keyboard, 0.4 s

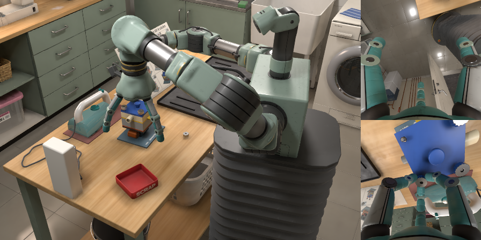R -203 902 1476, 0 100 0, -97 0 -25, 20, tips 0 -17 146, 17 9 147, -16 9 146. L -108 584 828, 0 100 0, 28 0 96, 142, tips 0 82 147, 71 -41 147, -71 -41 147. Base. Camera 1060, 0 57 82, 100 0 0

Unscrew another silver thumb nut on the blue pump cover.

R> q19 x15
